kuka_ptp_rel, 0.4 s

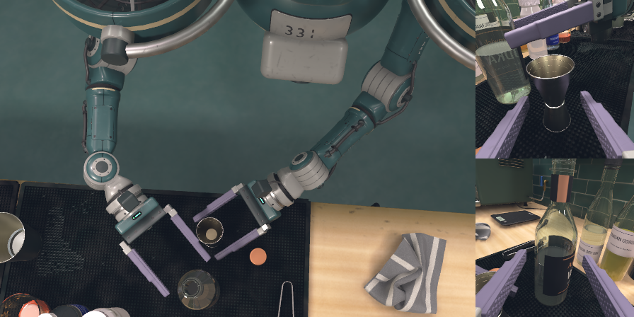R joints 30 40 -27 71 119 -39 103, 515 -180 124, 69 69 -21, 70 -71 -1, 80. L joints 27 -2 -44 69 49 -24 146, 438 -145 44, 54 -77 -34, -82 -58 0, 73. Torso joints 629. Camera 556 -75 1015, -27 -3 -96, -8 100 -1

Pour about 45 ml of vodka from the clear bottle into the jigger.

R: PTP_REL {A1 6.60, A2 -8.04, A3 -2.26, A4 -10.62, A5 -2.19, A6 -0.47, A7 -3.20}
L: PTP_REL {A1 -0.07, A2 -0.06, A3 0.06, A4 0.02, A5 -0.19, A6 0.02, A7 0.06}
L: GRIP(19.5)
